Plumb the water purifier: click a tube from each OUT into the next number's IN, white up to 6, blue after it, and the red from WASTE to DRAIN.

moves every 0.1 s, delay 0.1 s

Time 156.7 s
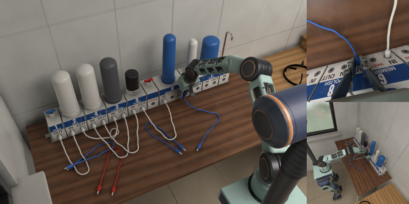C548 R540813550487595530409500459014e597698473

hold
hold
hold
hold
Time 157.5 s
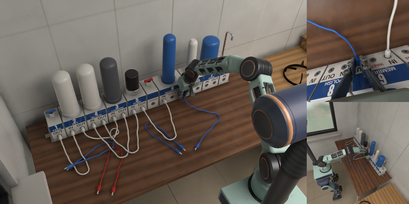C548 R540813550487595530409501459014e597698473

R500498499499500500500
R499499501499500500522
hold
hold
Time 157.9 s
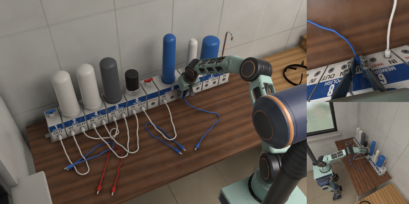C548 R540812550487595529409500459021e597699473

hold
hold
hold
R501499499
R503489495
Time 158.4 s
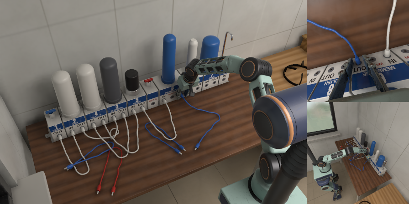C548 R540812550487595529409500459037e597699473

R505478488500499500500
R507470476500493500500e520469486
R508468467500485500500e530467484
R510475465500476500500e537476487
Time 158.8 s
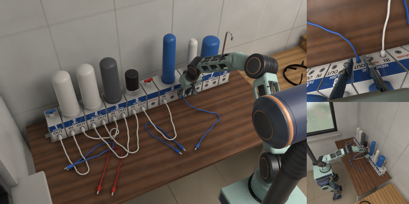C548 R542802542485595528412500452037e605686467

R509485466499470500500
R509492467499466499500
R508495467499466499500
R508498467499466500500
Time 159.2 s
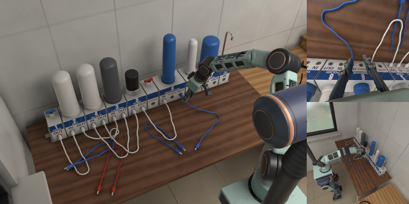C548 R546795527475595519442501418037e622683464

R508499467499466500500e537515501
R508500466499466500500
R508500467499466500500
R507501466499466499500
